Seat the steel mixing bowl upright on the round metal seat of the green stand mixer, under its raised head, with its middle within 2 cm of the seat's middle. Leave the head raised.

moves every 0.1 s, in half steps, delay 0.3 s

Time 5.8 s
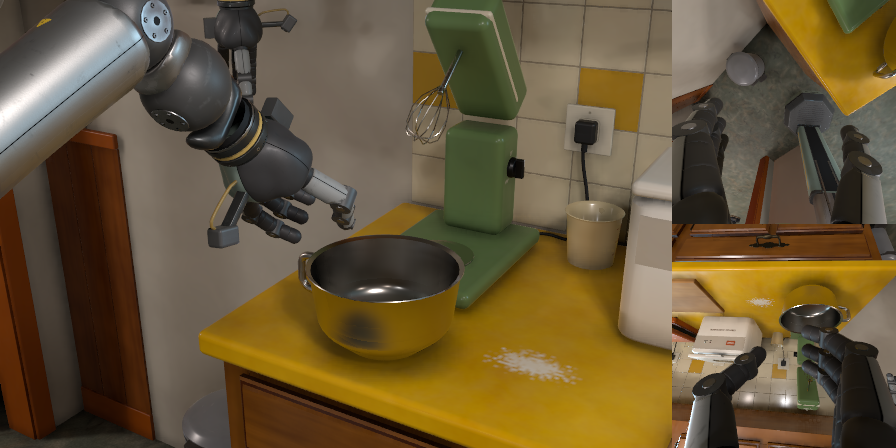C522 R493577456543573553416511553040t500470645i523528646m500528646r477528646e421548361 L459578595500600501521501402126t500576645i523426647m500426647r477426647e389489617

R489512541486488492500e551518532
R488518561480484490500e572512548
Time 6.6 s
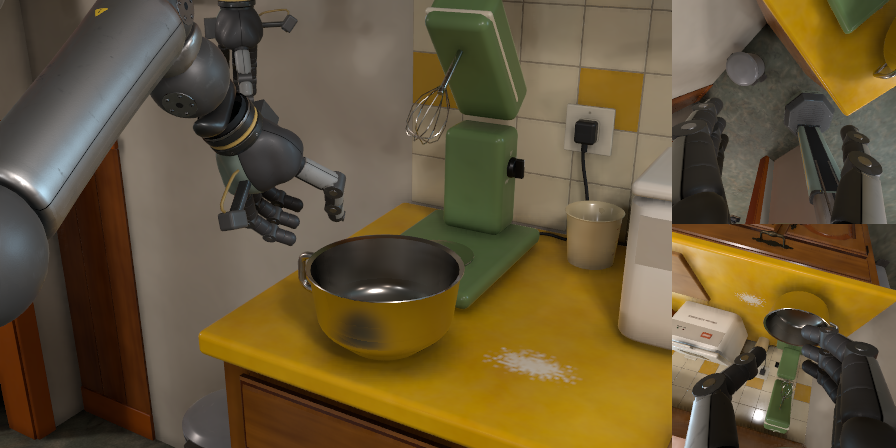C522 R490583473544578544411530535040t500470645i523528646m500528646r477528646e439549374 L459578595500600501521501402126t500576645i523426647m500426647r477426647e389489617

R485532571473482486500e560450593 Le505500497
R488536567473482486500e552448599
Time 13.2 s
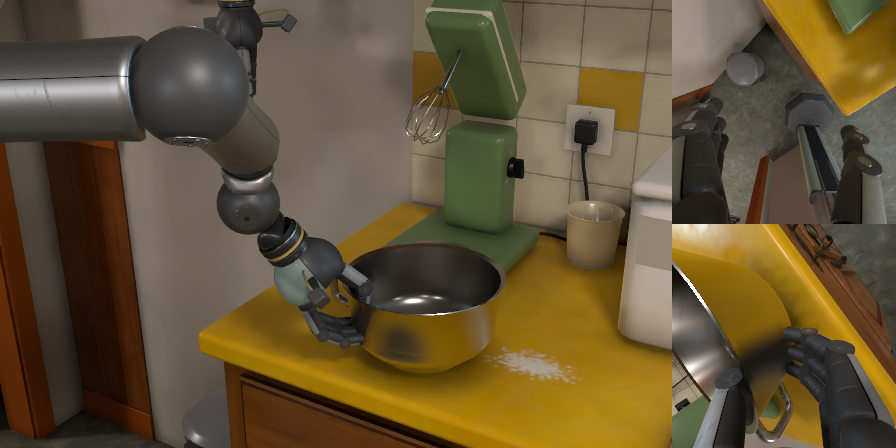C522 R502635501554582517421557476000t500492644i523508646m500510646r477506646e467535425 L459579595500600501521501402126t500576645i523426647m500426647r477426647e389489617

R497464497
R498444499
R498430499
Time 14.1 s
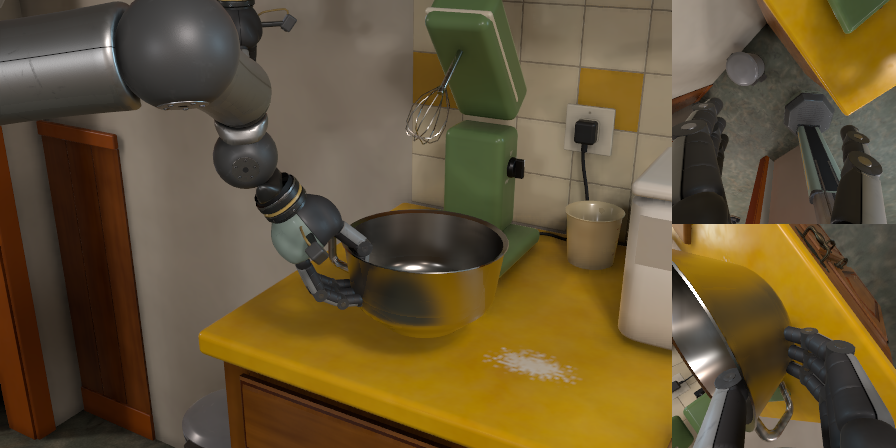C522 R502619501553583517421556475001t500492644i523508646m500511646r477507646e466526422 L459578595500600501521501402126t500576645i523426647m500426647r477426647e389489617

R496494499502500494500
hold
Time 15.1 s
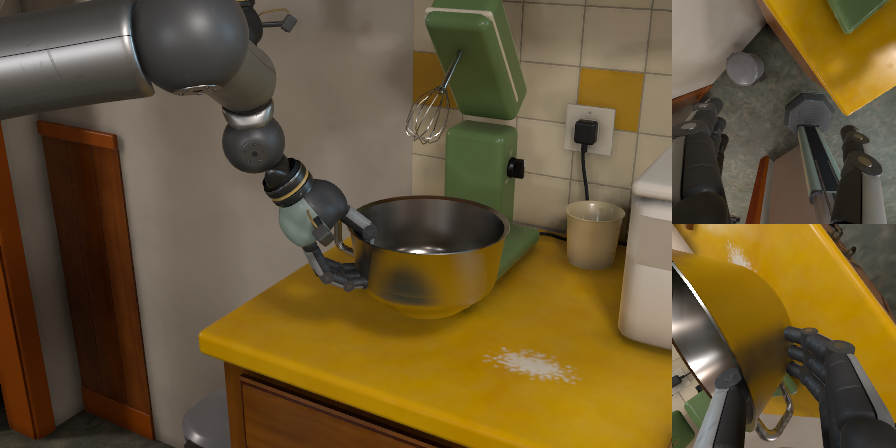C522 R505618513554583517421556476001t500492644i523508646m500511646r477507646e467525434 L459579595500600501521501402126t500576645i523426647m500426647r477426647e389489617

R517494600
R517496598
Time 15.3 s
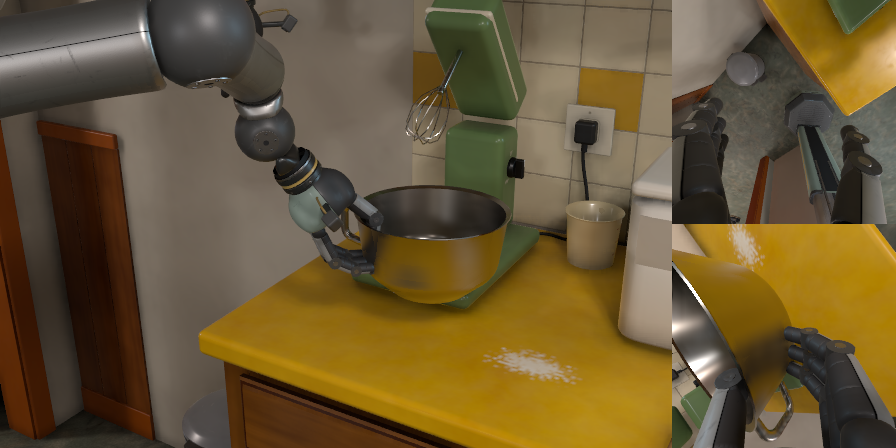C522 R507619524554583516421556475001t500492644i523508646m500511646r477507646e467527445 L459579595500600501521501402126t500576645i523426647m500426647r477426647e389489617

R518498588
R515500574
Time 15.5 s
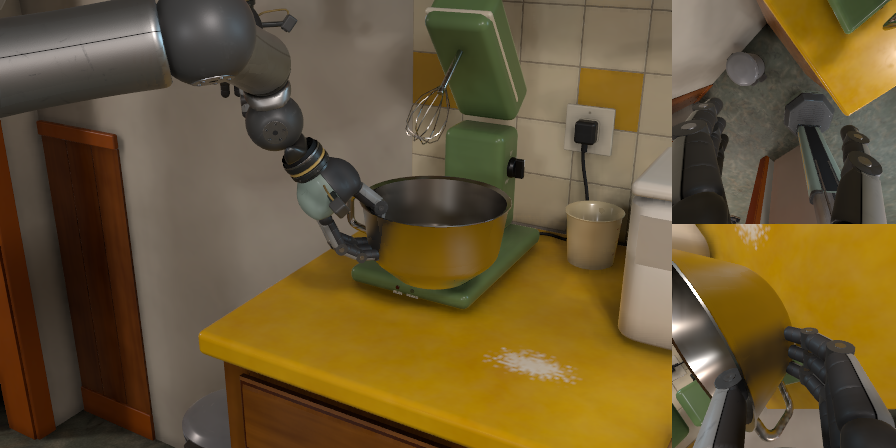C522 R510618535554583516421556475001t500492644i523508646m500511646r477507646e466529455 L459579595500600501521501402126t500576645i523426647m500426647r477426647e389489617

R511500561
R508500546
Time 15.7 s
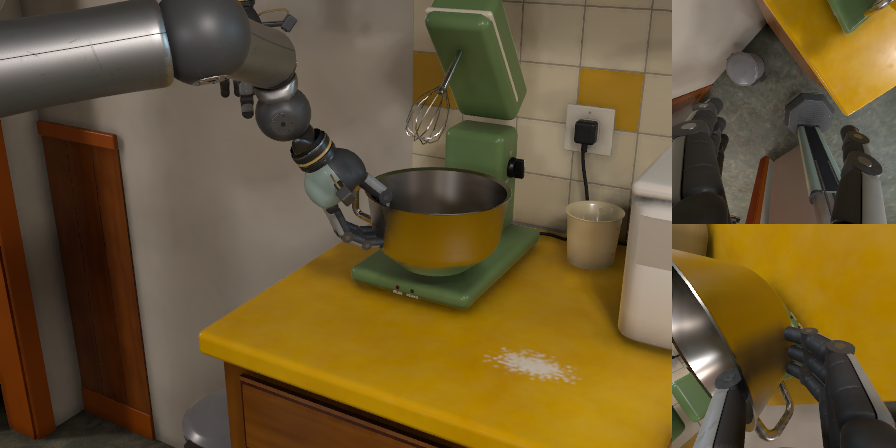C522 R512619546554583516421556475001t500492644i523508646m500511646r477507646e464531466 L459579595500600501521501402126t500576645i523426647m500426647r477426647e389489617

R505498528
hold
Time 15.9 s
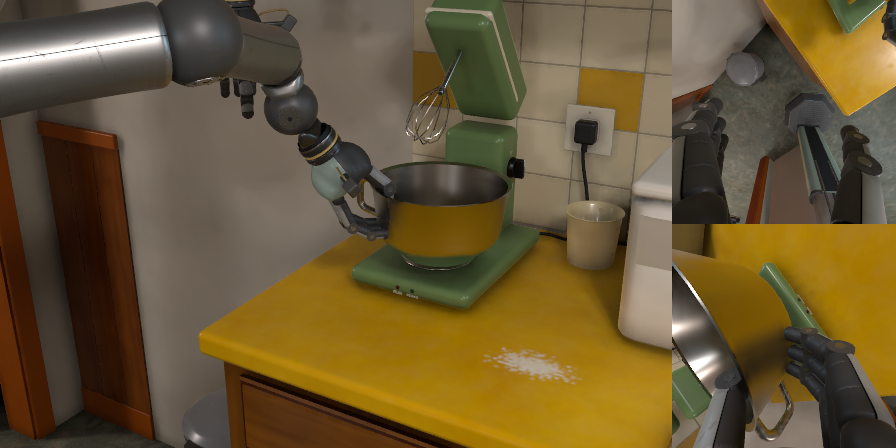C522 R514619555554583516421556475001t500492644i523508646m500511646r477507646e460533475 L459579595500600501521501402126t500576645i523426647m500426647r477426647e389489617

R498494499
hold
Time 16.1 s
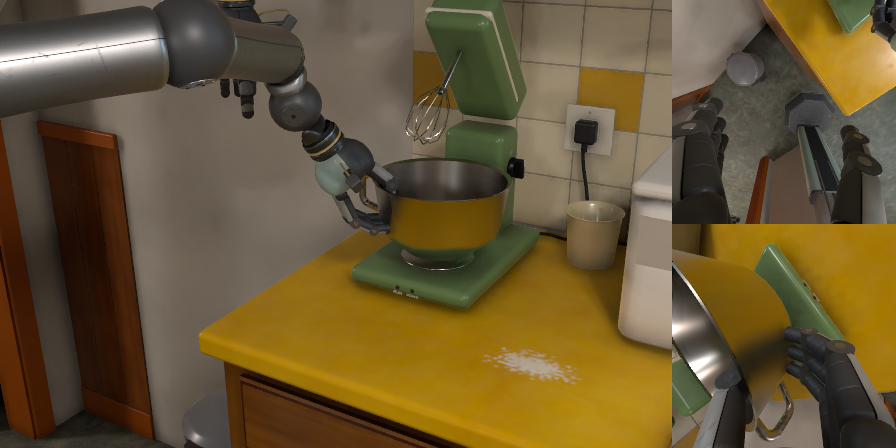C522 R515620561554583517421556475001t500492644i523508646m500511646r477507646e457535481 L459579595500600501521501402126t500576645i523426647m500426647r477426647e389489617

hold
R499504498
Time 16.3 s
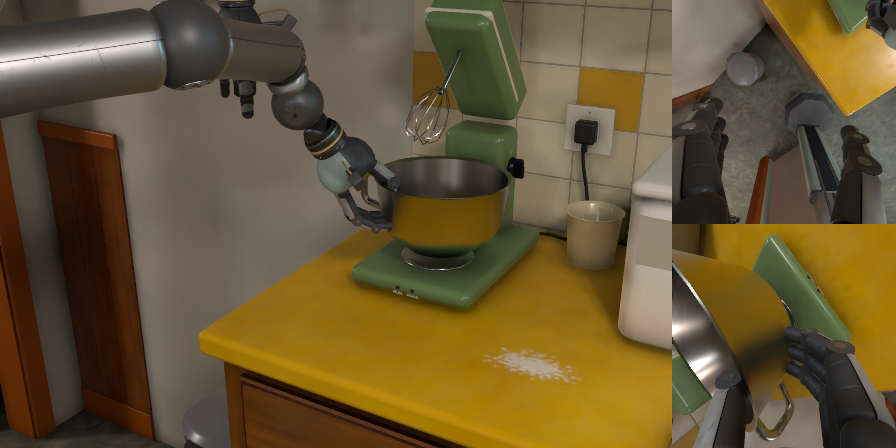C522 R515620563554582517421557475001t500492644i523508646m500511646r477507646e456536483 L459579595500600501521501402126t500576645i523426647m500426647r477426647e389489617

R501512498
R502516499
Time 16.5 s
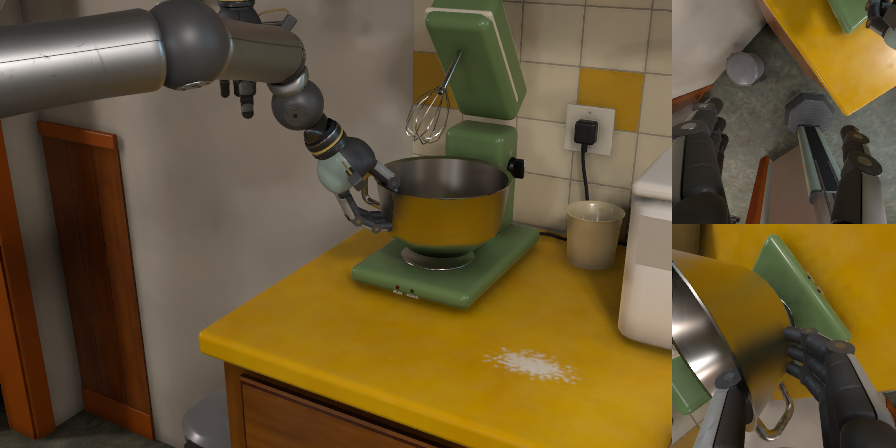C522 R515620563554582517421557475001t500492644i523508646m500511646r477507646e456536483 L459579595500600501521501402126t500576645i523426647m500426647r477426647e389489617

R500512500
R499508498
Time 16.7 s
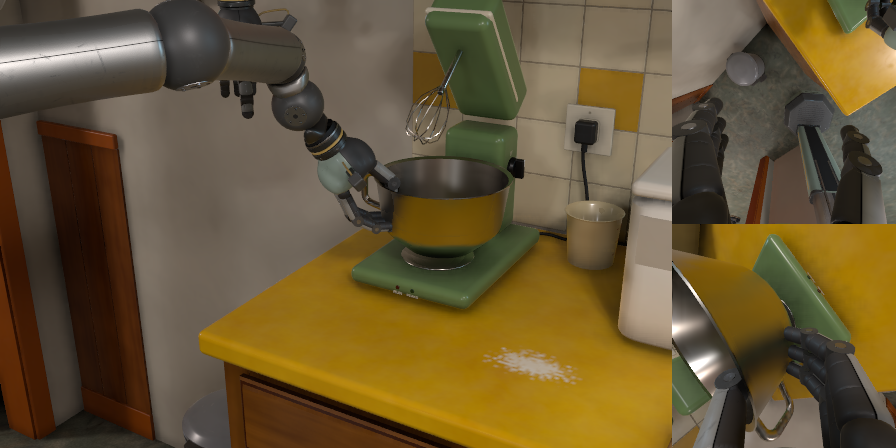C522 R516621563554582517421557475001t500492644i523508646m500511646r477507646e456537483 L459579595500600501521501402126t500576645i523426647m500426647r477426647e389489617

R497506497
hold
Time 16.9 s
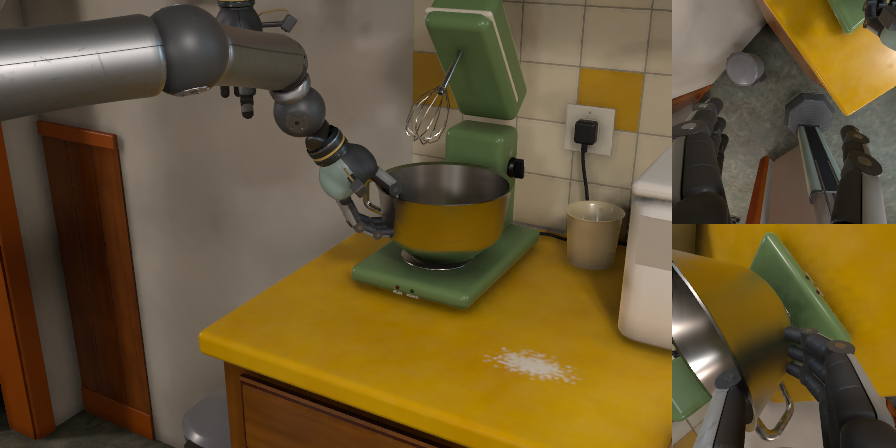C522 R516623563554582517421557475001t500492644i523508646m500511646r477507646e456538483 L459579595500600501521501402126t500576645i523426647m500426647r477426647e389489617

hold
hold
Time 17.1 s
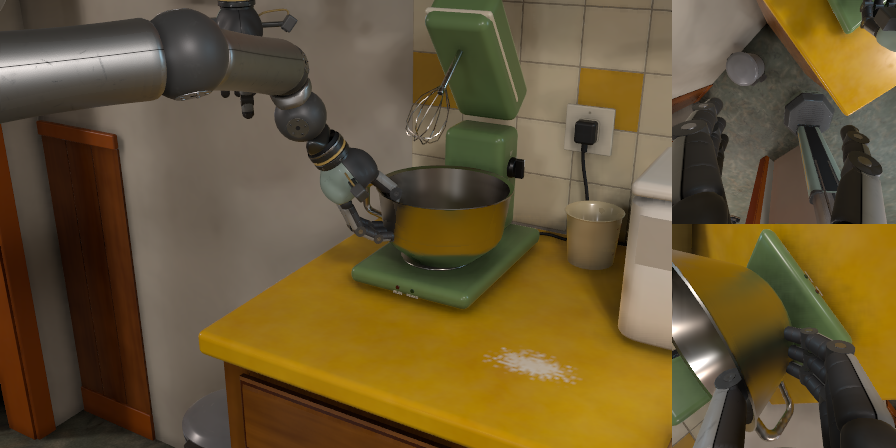C522 R516625563554582517421557475001t500492644i523508646m500511646r477507646e456539484 L459579595500600501521501402126t500576645i523426647m500426647r477426647e389489617

R499498498500500500500t500517491i500490496m500491497r500487494
Rt500506497i500496498m500497499r500496498
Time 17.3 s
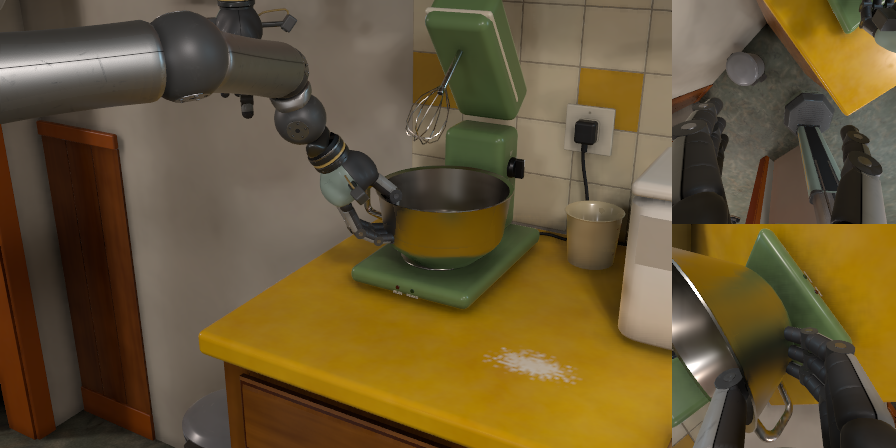C522 R516626563554582517422557475001t500492644i523508646m500511646r477506646e456540484 L459579595500600501521501402126t500576645i523426647m500426647r477426647e389489617

R497496497t500499500i500501500m500501500r500501500
hold
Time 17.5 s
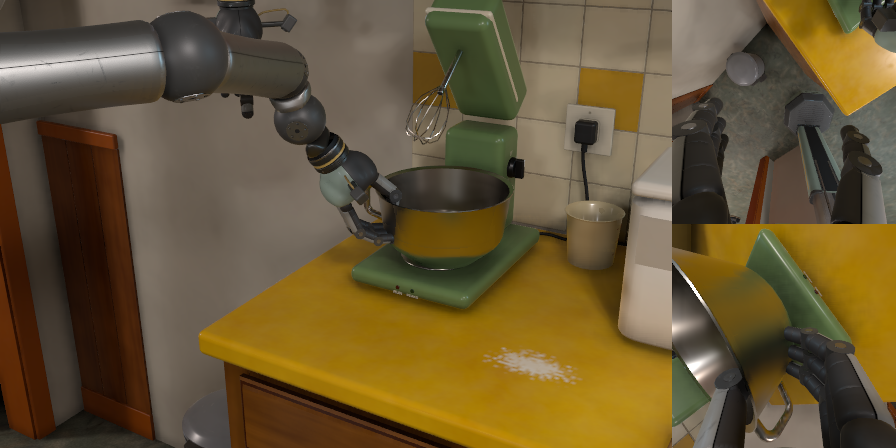C522 R516626563554582517422557476001t500492644i523508646m500511646r477506646e456540484 L459579595500600501521501402126t500576645i523426647m500426647r477426647e389489617

R497494495i500501500m500501500r500501500
R497492495t500499500i500501500m500501500r500501500
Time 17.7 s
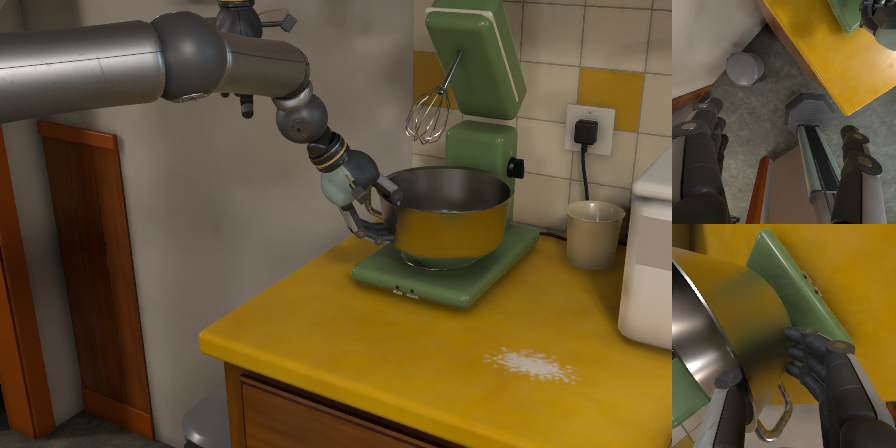C522 R516625563554583517421556476002t500491644i523508646m500511646r477506646e455540484 L459579595500600501521501402126t500576645i523426647m500426647r477426647e389489617

R495482495501500496500t500497500i500503500m500503500r500503500e499486502
R493472496502500492500t500491500i500508500m500508500r500510500
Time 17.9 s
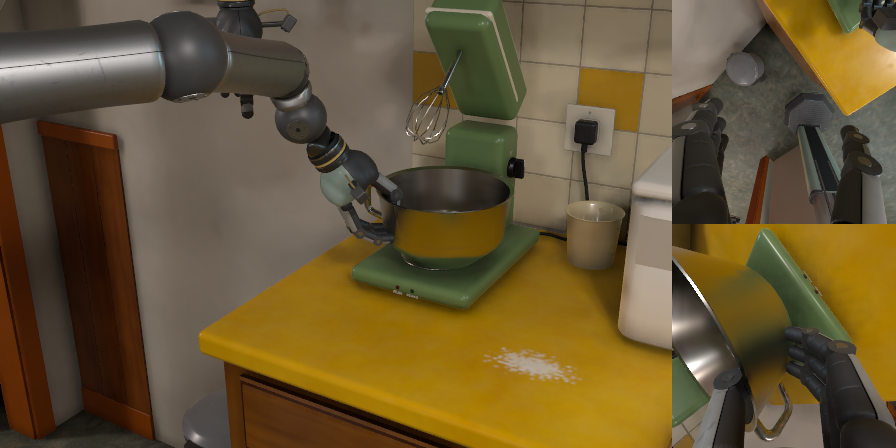C522 R516625563554582517421557475004t500490644i523510646m500512646r477508646e455540484 L459579595500600501521501402126t500576645i523426647m500426647r477426647e389489617

R489454495504500486500t500489500i500511500m500511500r500512500
R483442493507500483500t500487500i500512500m500512500r500513500
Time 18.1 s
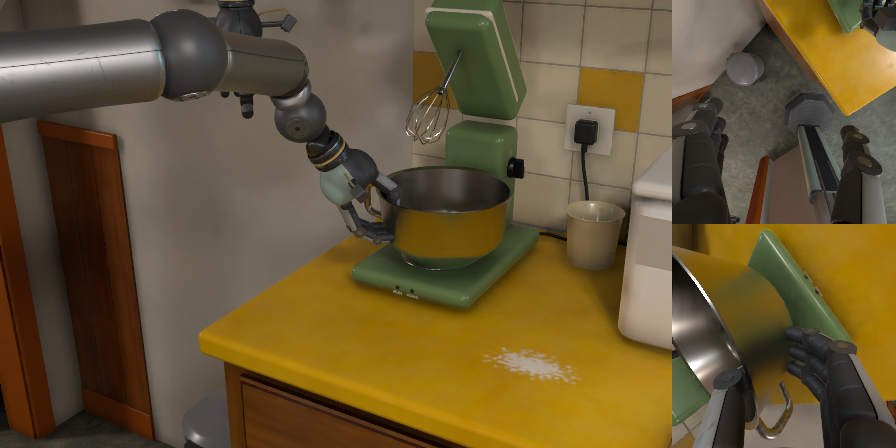C522 R516625563554582517422557476005t500490645i523510646m500513646r477509647e456539484 L459579595500600501521501402126t500576645i523426647m500426647r477426647e389489617

R472432488508500477500t500487500i500512500m500512500r500512500
R459430485507500473500t500487500i500512500m500512500r500512500
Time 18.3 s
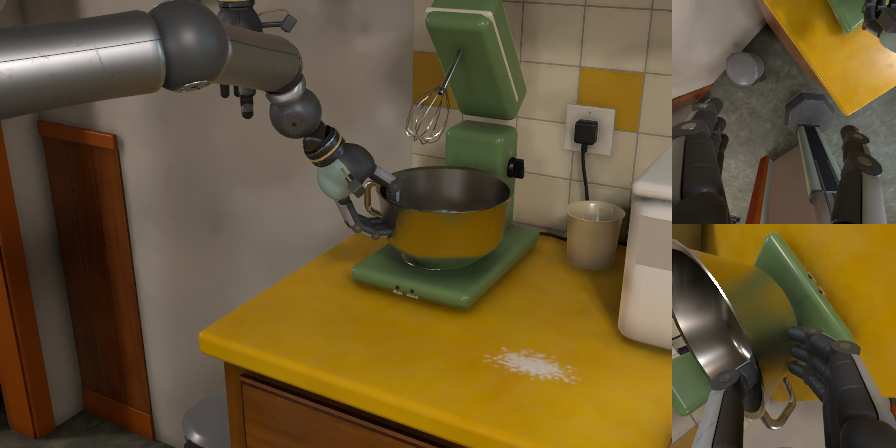C522 R516621563557580518424560476013t500486645i523514646m500517646r477513646e456537483 L459579595500600501521501402126t500576645i523426647m500426647r477426647e389489616

R443436481505500481500t500487500i500512500m500512500r500512500
R431444479503500490500t500487500i500512500m500512500r500512500
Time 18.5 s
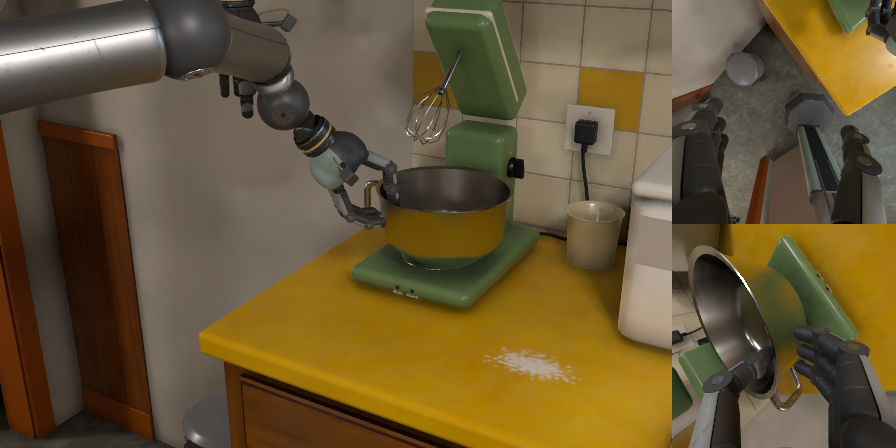C522 R514614562563575520428566478028t500479645i523521646m500524646r477521646e457533480 L459579595500600501521501402126t500576645i523426647m500426647r477426647e389489616

R431448477m500507500
R435452479501500498500m500503500e489454501
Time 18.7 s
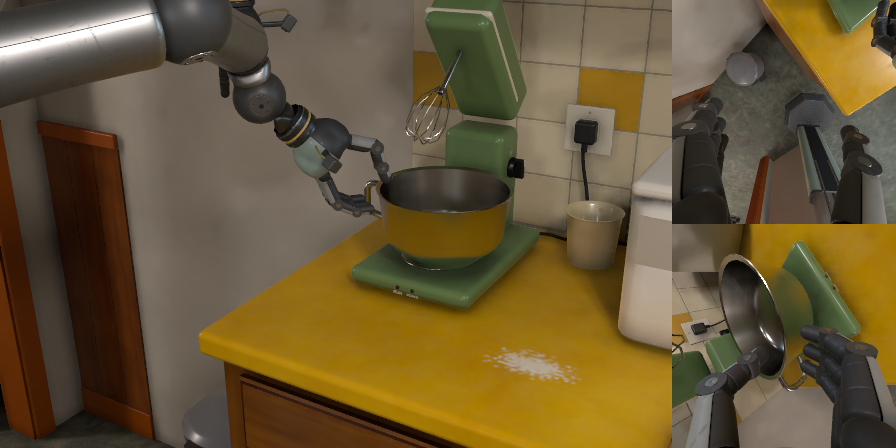C522 R509607561570568522435573479042t500471645i523529646m500531646r477528647e458528477 L459579595500600501521501402126t500576645i523426647m500426647r477426647e389489616

R445460481m500499500e480444511
R455468484e480452511
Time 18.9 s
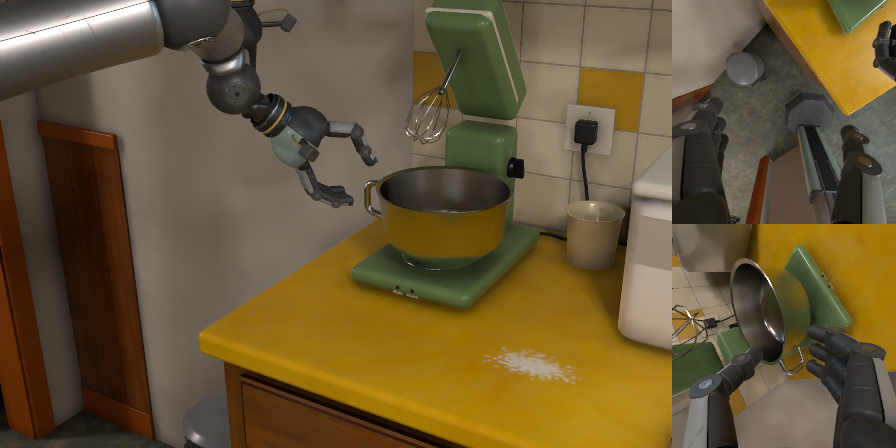C522 R502601559572566523437575480056t500465645i523535646m500538646r477535647e458524475 L459579595500600501521501402126t500576645i523426647m500426647r477426647e389489616

R473484491e487474509
R493494496
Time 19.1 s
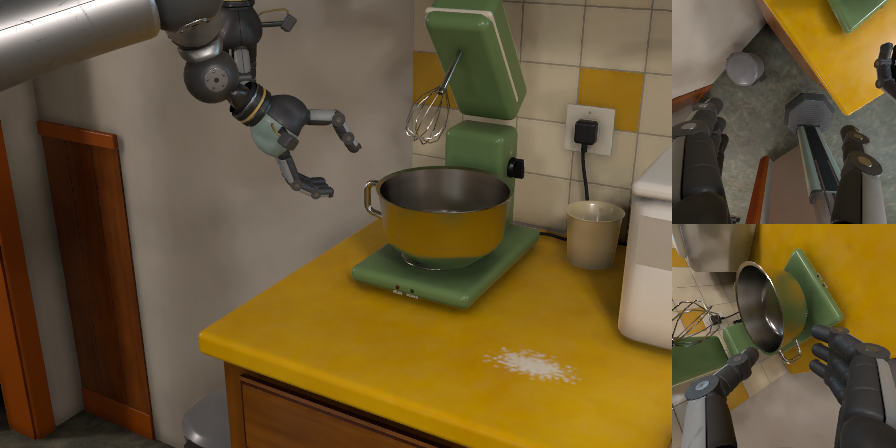C522 R495596557572565523438576480060t500461645i523538646m500539646r477537646e458519475 L459578595500600501521501402126t500576645i523426647m500426647r477426647e389489616

hold
hold
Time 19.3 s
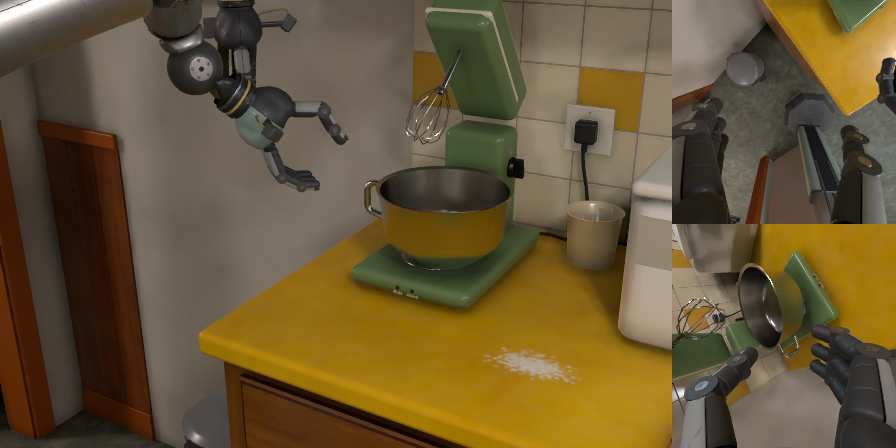C522 R491593555572565523438576480060t500461645i523538646m500539646r477538646e455513476 L459579595500600501521501402126t500576645i523426647m500426647r477426647e389489617

hold
hold
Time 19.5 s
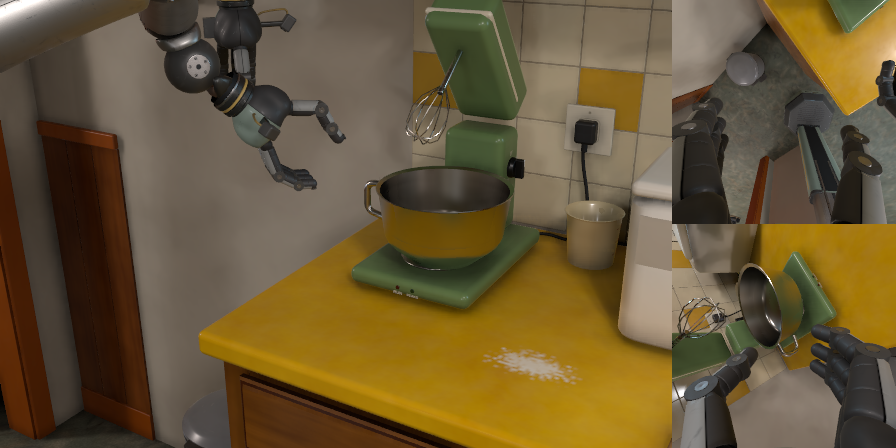C522 R491593555572566522437575480060t500461645i523538646m500538646r477538646e455512476 L459579595500600501521501402126t500576645i523426647m500426647r477426647e389489617

hold
R497498497
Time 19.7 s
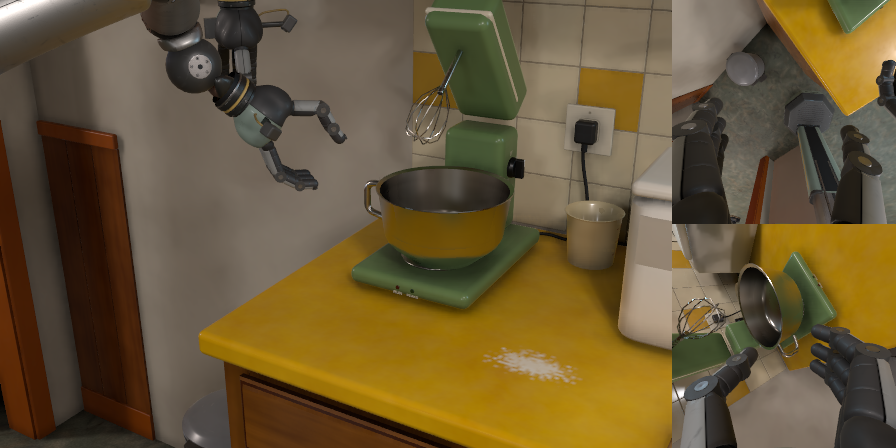C522 R491593555572566522437575480060t500461645i523538646m500538646r477538646e455512476 L459579595500600501521501402126t500576645i523426647m500426647r477426647e389489617

hold
hold
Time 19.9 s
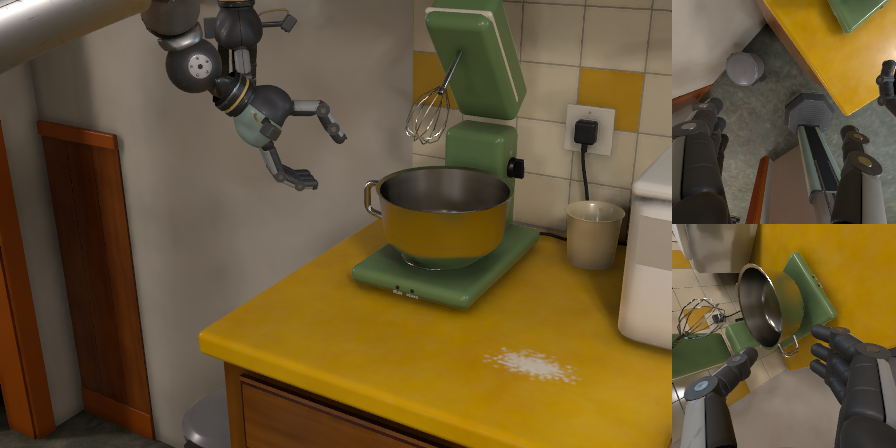C522 R491593555572566522437575480060t500461645i523538646m500538646r477538646e455512476 L459579595500600501521501402126t500576645i523426647m500426647r477426647e389489617

hold
hold
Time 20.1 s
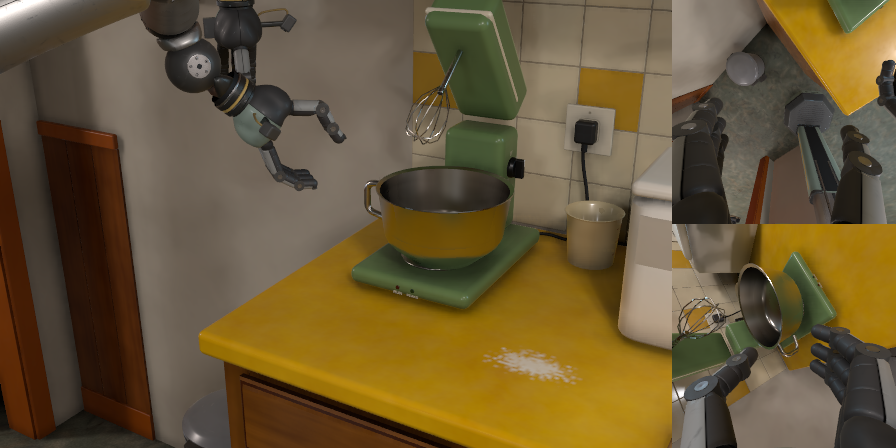C522 R491593555572566522437575480060t500461645i523538646m500538646r477538646e455512476 L459579595500600501521501402126t500576645i523426647m500426647r477426647e389489617

hold
hold
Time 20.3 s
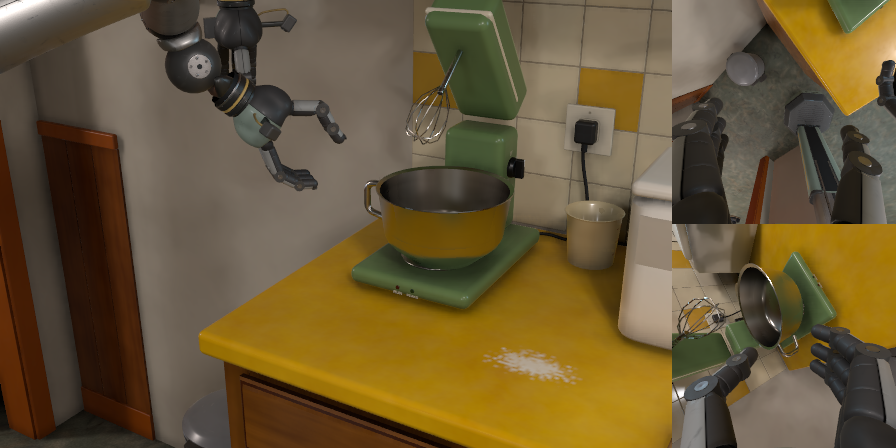C522 R491593555572566522437575480060t500461645i523538646m500538646r477538646e455512476 L459579595500600501521501402126t500576645i523426647m500426647r477426647e389489617

hold
hold
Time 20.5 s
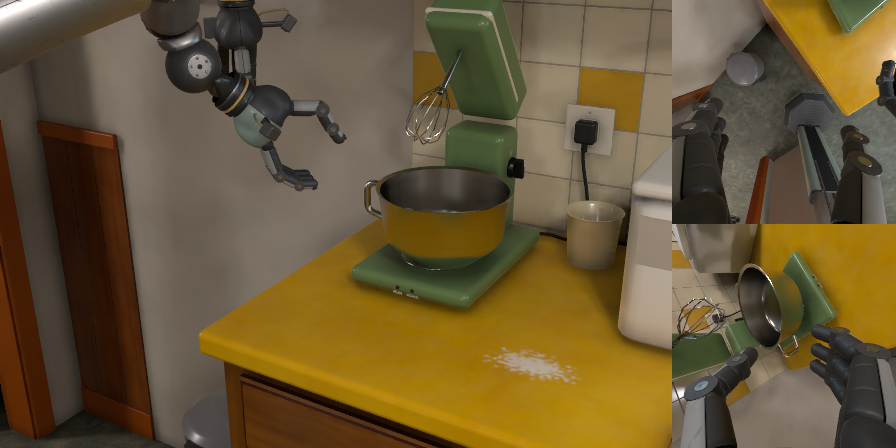C522 R491593555572566522437575480060t500461645i523538646m500538646r477538646e455512476 L459579595500600501521501402126t500576645i523426647m500426647r477426647e389489617

hold
hold
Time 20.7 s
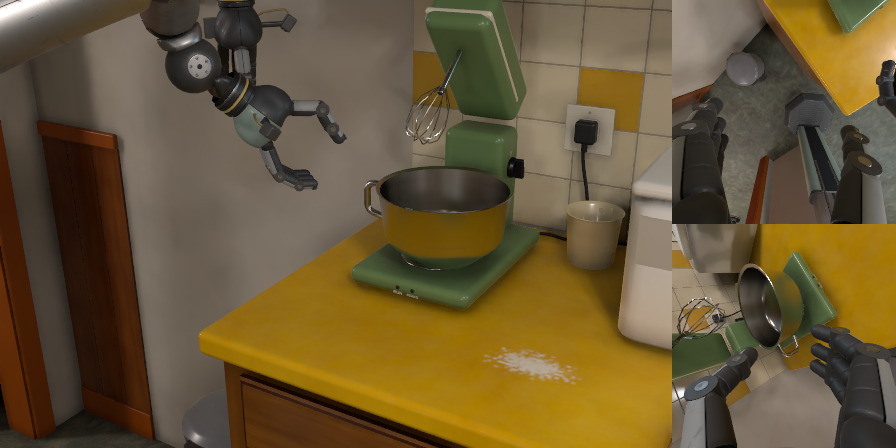C522 R491593555572566522437575480060t500461645i523538646m500538646r477538646e455512476 L459579595500600501521501402126t500576645i523426647m500426647r477426647e389489617

done
